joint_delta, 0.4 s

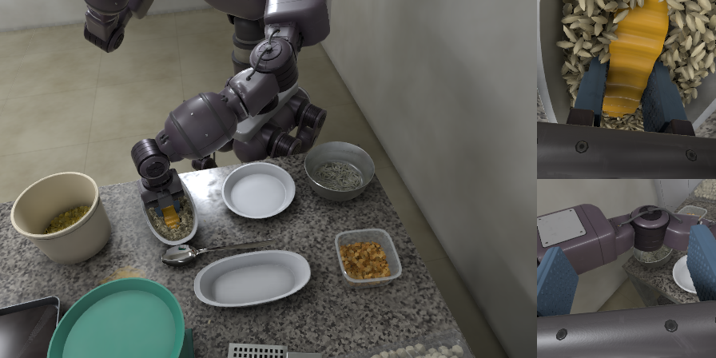R joints 64 16 -19 125 -105 62 11, 456 98 1289, -1 100 -7, 99 0 -15, 94. L joints 76 40 -75 53 -96 72 -92, 758 242 823, 0 0 -100, -85 52 0, 32. Torso joints 218. Camera 1116 798 1594, -55 -38 -74, -55 84 -2

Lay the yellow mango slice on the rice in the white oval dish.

L493517499525498496508499
